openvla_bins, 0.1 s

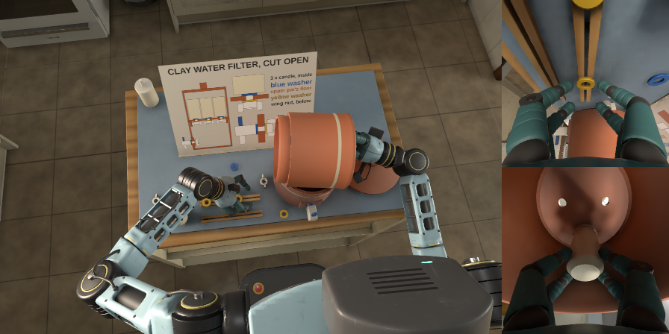R 190 -78 917, -94 -31 -12, 2 30 -95, 34, tips 19 -25 131, 19 25 130, -19 24 131, -19 -24 131. L -25 90 1111, 50 22 84, -11 -94 32, 32, tips 19 24 131, 19 -24 131, -19 -24 131, -19 24 131. Base. Camera 1941, 0 -32 -95

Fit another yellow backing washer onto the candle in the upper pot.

128 128 128 128 128 128 43 128 128 128 128 128 128 128 128 128 128 128 128 128 128 128 128 129 130 71 128 128 128 128 128 128 128 128 128 128 128 128 128 128 128
